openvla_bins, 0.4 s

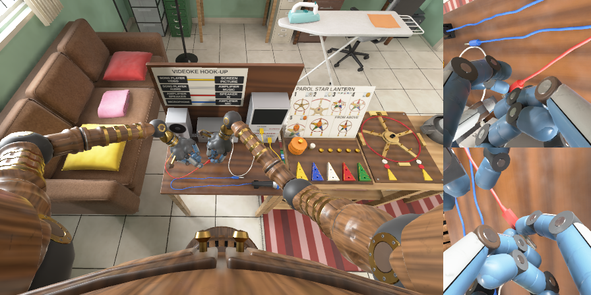R -55 61 1050, -37 66 66, 74 -22 63, 0, tips 0 23 143, 10 0 175, 0 -24 102, -10 0 175. L -117 80 1003, 58 58 58, -74 67 6, 0, tips 0 -22 147, 22 0 179, 0 25 102, -23 -1 179. Base. Head 0 60. Camera 1009, 0 -49 -87

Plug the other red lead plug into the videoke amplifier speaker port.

125 133 113 128 143 157 0 128 128 128 128 128 128 128 128 128 128 128 128 128 128 128 128 128 128 0 128 128 129 128 128 128 128 128 128 128 128 128 128 128 128 128 128
